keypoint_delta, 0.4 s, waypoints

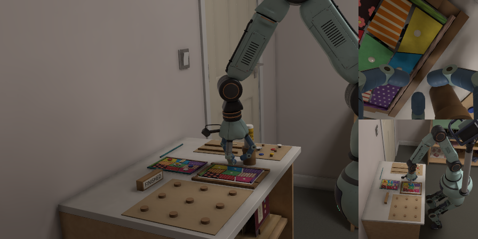R 160 423 1209, 6 99 11, 48 -13 87, 25, tips 0 -20 133, 18 10 132, -18 10 133. Base. Camera 1253, -2 22 98, 100 7 0

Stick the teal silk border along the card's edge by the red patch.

R445467528504500487483502505t500500500i501500500m499500500 B500500500
